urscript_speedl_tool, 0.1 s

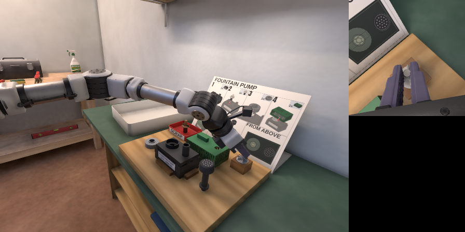R 238 312 454, 69 72 10, 14 1 -99, 11. Base. Camera 1259, 2 39 92, 100 -4 0

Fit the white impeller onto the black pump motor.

speedl(in_tool([0.086, -0.001, -0.089, 0.00, 0.00, 0.00]), a=5)
rq_move(254)
set_base([0.000, 0.000, 0.00])
